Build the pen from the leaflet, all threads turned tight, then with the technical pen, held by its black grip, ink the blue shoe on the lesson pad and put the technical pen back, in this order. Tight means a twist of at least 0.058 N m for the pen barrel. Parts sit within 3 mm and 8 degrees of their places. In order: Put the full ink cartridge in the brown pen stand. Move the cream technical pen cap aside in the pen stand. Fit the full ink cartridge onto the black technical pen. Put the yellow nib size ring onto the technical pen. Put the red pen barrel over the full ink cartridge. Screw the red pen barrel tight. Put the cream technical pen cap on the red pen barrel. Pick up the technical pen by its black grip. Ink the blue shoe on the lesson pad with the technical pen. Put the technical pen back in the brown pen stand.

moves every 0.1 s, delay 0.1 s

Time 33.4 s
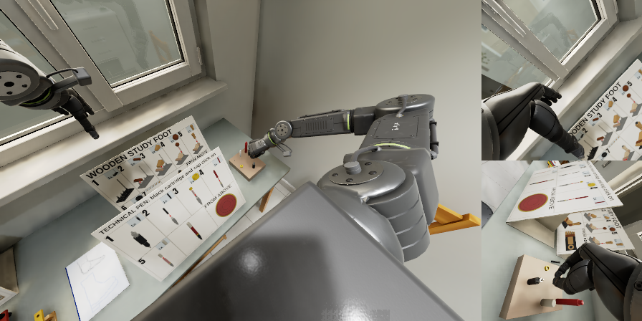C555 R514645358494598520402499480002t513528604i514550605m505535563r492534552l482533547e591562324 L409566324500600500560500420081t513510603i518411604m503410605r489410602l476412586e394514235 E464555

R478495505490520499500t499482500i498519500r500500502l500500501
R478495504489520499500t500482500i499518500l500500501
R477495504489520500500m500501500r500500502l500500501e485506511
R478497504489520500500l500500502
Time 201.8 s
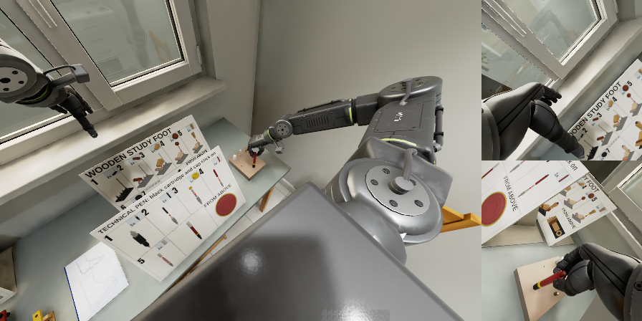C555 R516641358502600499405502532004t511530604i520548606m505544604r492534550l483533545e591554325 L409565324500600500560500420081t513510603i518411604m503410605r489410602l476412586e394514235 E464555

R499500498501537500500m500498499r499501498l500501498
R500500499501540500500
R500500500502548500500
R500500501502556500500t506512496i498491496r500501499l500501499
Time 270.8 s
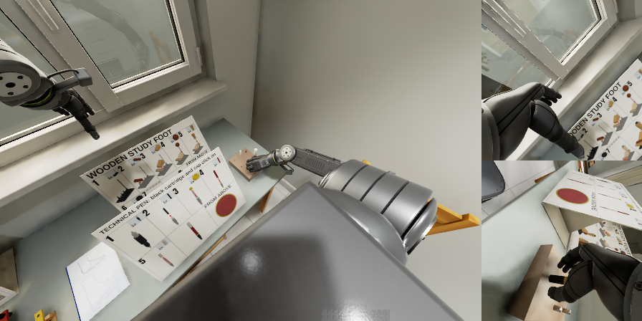C555 R516663356474583550411500455036t512515605i518564605m503564605r489564602l477566592e593598296 L409566324500600500560500420081t513510603i518411604m503410605r489410602l476412586e394513235 E464555

hold
hold
hold
Rt500503500i500498500m500497500r500497500l500498500
Rt500505500i500495500m500495500r500495500l500496500
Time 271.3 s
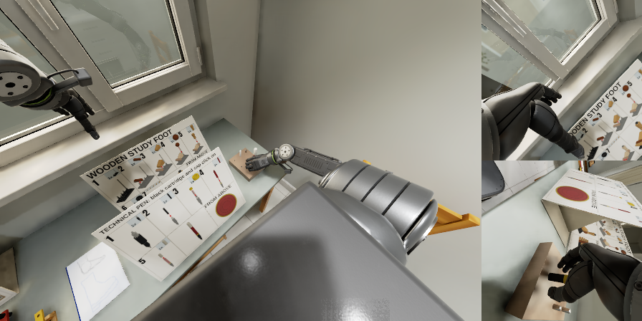C555 R516664357475583550411500455035t513515605i518563605m503563605r489564602l477565592e592598296 L409566324500600500560500420081t513510603i518411604m503410605r489410602l476412586e394513235 E464555

Rt500505500m500495500r500495500l500496500
Rt500505500i500495500m500495500r500495500l500496500
Rt500504500i500496500m500495500r500495500l500496500
Rt500505500i500496500m500495500r500495500l500496500
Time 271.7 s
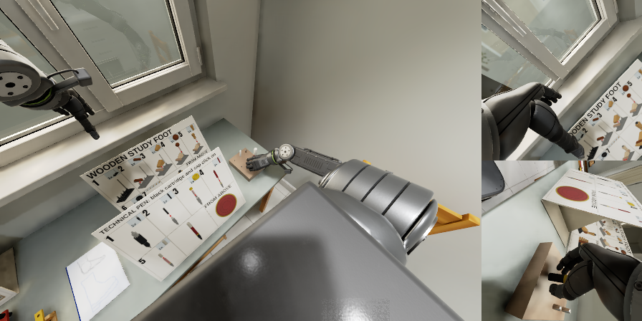C555 R516664357475583550411500455023t513521605i518557605m504556605r489557602l477560592e592598296 L409566324500600500560500420081t513510603i518411604m503410605r489410602l476412586e394513235 E464555

Rt500505500i500495500m500495500r500495500l500495500
Rt500505500i500495500m500495500r500495500l500495500
Rt500505500i500495500m500495500r500495500l500495500
Rt500505500i500495500m500494500r500494500l500495500
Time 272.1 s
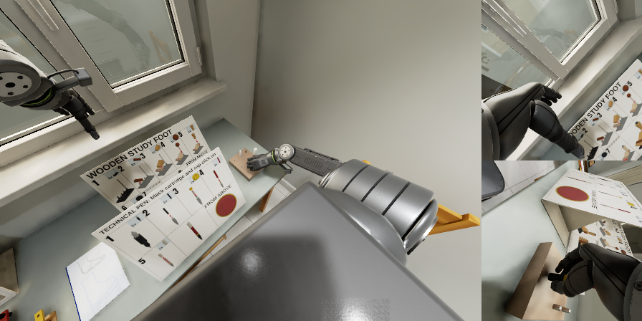C555 R516664357475583550411500455011t513527605i518551605m504550606r489551602l477554592e592598296 L409566324500600500560500420081t513510603i518411604m503410605r489410602l476412586e394513235 E464555

Rt500505500i500495500m500494500r500494500l500495500
Rt500503499i500499499m500499499r500495500l500493500
Rt501510496i499497498m500499498
Rt501515494i499494497m500497497
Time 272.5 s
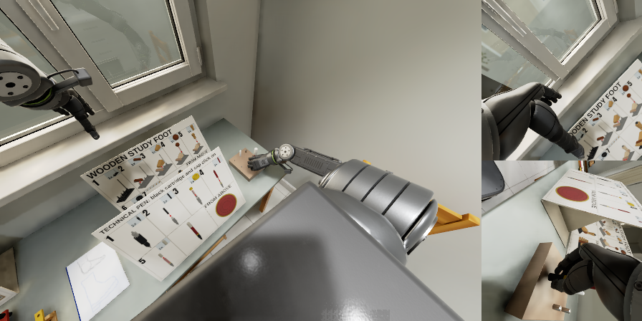C555 R516664357475583550411500455009t513528605i518550605m503549606r489544602l477547592e592598296 L409566324500600500560500420081t513510603i518411604m503410605r489410602l476412586e394513235 E464555

Rt501516494i499492497
Rt501514495m500495498
Rt501511496i500493498
Rt500509497i500494498m501496498
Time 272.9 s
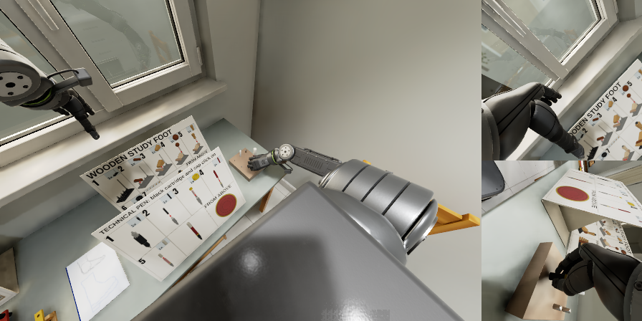C555 R516664357475583550411500455007t513530604i517550605m503549605r489544602l477546592e592598296 L409566324500600500560500420081t513510603i518411604m503410605r489410602l476412586e394513235 E464555

hold
hold
Rr501494497l503496498
hold
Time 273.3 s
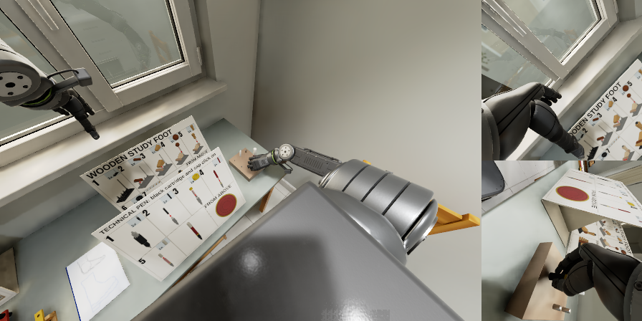C555 R516664357475583550411500455008t513529604i518550605m504549605r490543602l477545591e592598296 L409566324500600500560500420081t513510603i518411604m503410605r489410602l476412586e394513235 E464555

Rr501494497l503496498
Rt501510497r501496497l503495498
Rl502495498
Rr501497498l502496498
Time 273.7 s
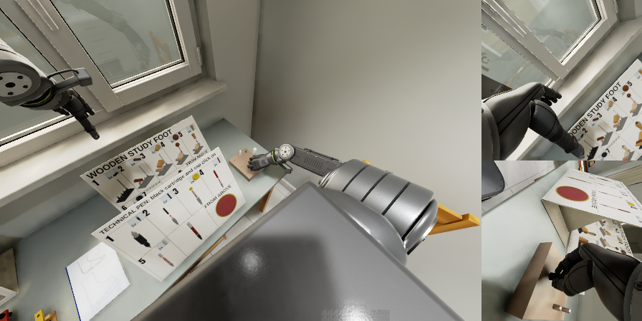C555 R516664357475583550411500455008t513529604i518550605m504549605r491536598l481538589e592598296 L409566324500600500560500420081t513510603i518411604m503410605r489410602l476412586e394513235 E464555

Rr500496497
hold
hold
R500490499l501498497
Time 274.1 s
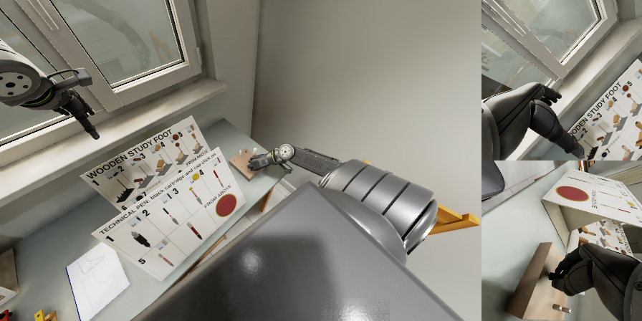C555 R516664357475583550411500455008t513529604i518550605m504549605r490534596l482535587e592598296 L409566324500600500560500420081t513510603i518411604m503410605r489410602l476412586e394513235 E464555

R500481499
R500473499
R500470498r501499499l502498497
R500465499r501498498l501498497
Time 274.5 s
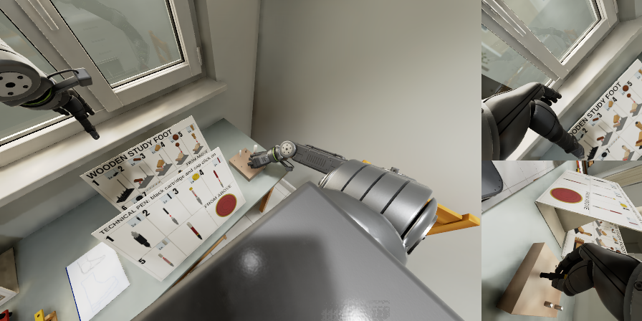C555 R516656357475583550411500455008t513529604i518550605m504549605r491533595l483533584e595594297 L409566324500600500560500420081t513510603i518411604m503410605r489410602l476412586e394513235 E464555

R500459499l501498497
R500449499l501498497
R499442498r500499499l501499497
R495441499e513466512
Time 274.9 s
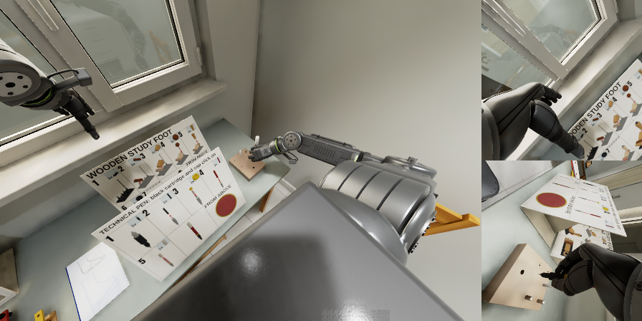C555 R516640357475583550411500455008t514529604i518550605m504548605r491532594l484531580e601584300 L409566324500600500560500420081t513510603i518411604m503410605r489410602l476412586e394513235 E464555

R490445500500502500500
R485453500500509500500
R480460500500516500500l501500499
R475466501500520500500
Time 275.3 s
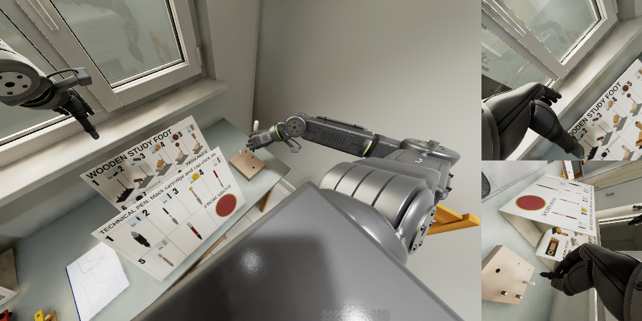C555 R512623357480583552407501463008t514529604i518550605m504548605r492532594l484531578e603575304 L409566324500600500560500420081t513510603i518411604m503410605r489410602l476412586e394513235 E464555

R472468501500522501500e487504518
R470468502501522501500e480516519
R470469502501523501500e472528519
R469469503501523501500
